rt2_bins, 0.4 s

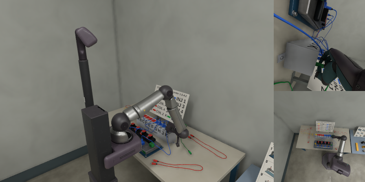R 596 64 114, 78 48 -40, -49 87 8, 1, tips 16 35 105, 19 57 107, 7 45 63, -10 43 56, -22 42 51. Base. Camera -394 -783 903, 57 76 -32, 79 -61 -4

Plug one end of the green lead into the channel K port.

0 127 128 130 124 124 129 221 126 114 131 125 145 132 128 127 130 128 127 130 128 127 129 128 128 128
